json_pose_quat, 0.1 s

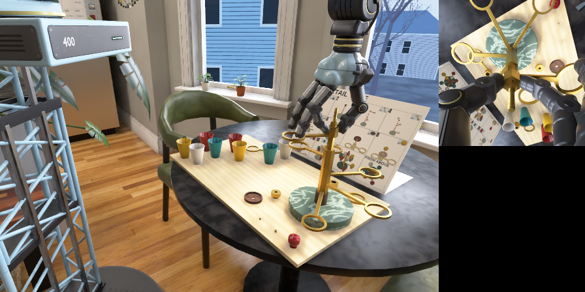R 733 131 272, 0 -1 -100, -98 -19 0, 17, tips 0 -22 175, 30 94 176, 0 19 177, -30 95 176. Base. Camera 531 -562 513, -11 91 -41, 99 12 -1
{"arm": {"position": [0.733, 0.131, 0.272], "rotation": [0.002, 0.771, -0.636, 0.002], "gripper": 0.017, "thumb": [0.000, -0.022, 0.175], "index": [0.030, 0.094, 0.176], "middle": [0.000, 0.019, 0.177], "ring": [-0.030, 0.095, 0.176]}, "base": [0.000, 0.000, 0.000]}

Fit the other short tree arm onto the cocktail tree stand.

{"arm": {"position": [0.732, 0.132, 0.246], "gripper": 0.002, "thumb": [0.000, -0.005, 0.168], "index": [0.030, 0.095, 0.176], "middle": [0.000, -0.009, 0.164]}}
